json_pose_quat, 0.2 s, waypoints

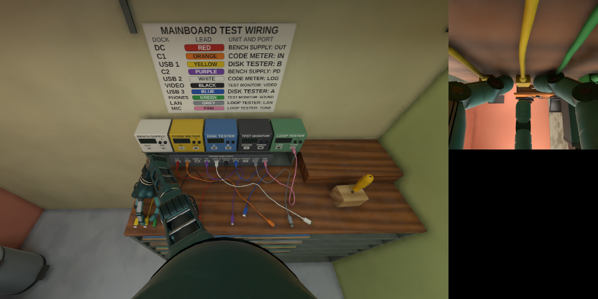R 356 323 21, -75 0 -66, -32 -87 38, 27, tips 0 -22 151, 19 11 152, -19 11 152. Base. Head 0 50. Camera 107 0 763, 64 0 -77, 0 -100 0
{"arm": {"position": [0.356, 0.323, 0.021], "rotation": [0.108, 0.880, -0.234, -0.399], "gripper": 0.027, "thumb": [0.000, -0.022, 0.151], "index": [0.019, 0.011, 0.152], "middle": [-0.019, 0.011, 0.152]}, "base": [0.000, 0.000, 0.000], "head": [0.001, 0.873]}

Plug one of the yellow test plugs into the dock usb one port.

{"arm": {"position": [0.355, 0.323, 0.021], "gripper": 0.030, "thumb": [0.000, -0.025, 0.153], "index": [0.020, 0.012, 0.152]}, "head": [0.000, 0.871]}
